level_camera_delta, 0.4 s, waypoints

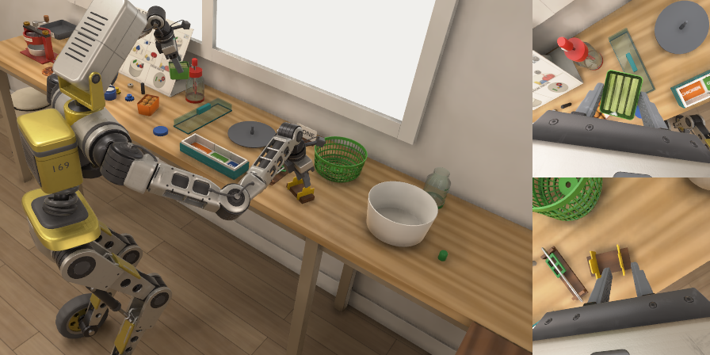R 199 994 1314, 31 93 18, 50 0 -87, 34. L -261 836 1771, 31 91 26, 24 19 -95, 59. Base. Camera 1081, 5 60 80, 100 -8 0

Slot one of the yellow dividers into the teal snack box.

R503509502500500500492 L500499500500500500496 B500500500
